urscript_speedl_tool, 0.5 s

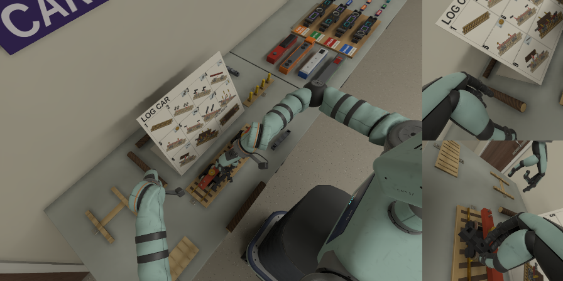R 25 761 313, 1 100 0, -98 1 -18, 11, tips 13 27 104, 20 51 105, 5 51 105. L -206 724 243, 0 100 0, 41 0 -91, 41, tips 13 -2 105, 12 -76 106, 5 -37 62. Base. Camera 1711, -4 87 49, 100 4 0

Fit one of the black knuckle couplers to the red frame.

speedl(in_tool([0.046, 0.146, -0.020, 0.01, 0.00, 1.38]), a=5) # right
rq_move(255) # right
set_thumb([0.000, 0.000, 0.000]) # right
set_index([0.000, 0.000, 0.000]) # right
set_middle([0.000, 0.000, 0.000]) # right
speedl(in_tool([-0.001, 0.000, 0.000, 0.00, 0.00, 0.00]), a=5) # left
rq_move(126) # left
set_thumb([0.000, 0.000, 0.000]) # left
set_index([0.000, 0.000, 0.000]) # left
set_middle([0.000, 0.000, 0.000]) # left
set_base([0.000, 0.000, 0.000])
